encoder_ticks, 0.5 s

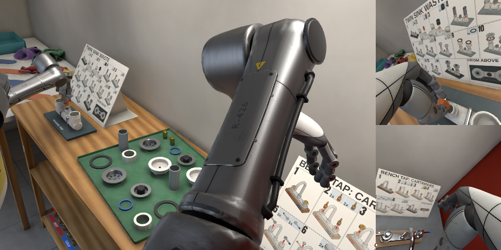R joints 88 54 -48 89 -111 95 -131, 668 -140 489, 0 0 -100, 100 0 0, 104, tips 9 -10 133, 25 112 135, 7 113 135, -11 113 131. L joints -37 42 50 98 30 -74 47, 110 870 129, 1 0 -100, -12 -99 0, 9, tips 16 -37 134, 26 -63 136, 7 -62 135, -11 -47 60. Torso joints 848. Base. Camera 432 -558 843, 14 85 -51, 99 -14 5
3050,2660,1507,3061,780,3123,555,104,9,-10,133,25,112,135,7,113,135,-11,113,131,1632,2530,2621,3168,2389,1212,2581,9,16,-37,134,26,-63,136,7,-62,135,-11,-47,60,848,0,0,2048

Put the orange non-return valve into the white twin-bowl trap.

3050,2660,1507,3061,780,3124,555,104,9,-10,133,25,112,135,7,113,135,-11,113,131,1634,2527,2617,3160,2383,1220,2579,0,17,-48,130,25,-57,134,6,-58,133,-11,-46,60,848,0,0,2048
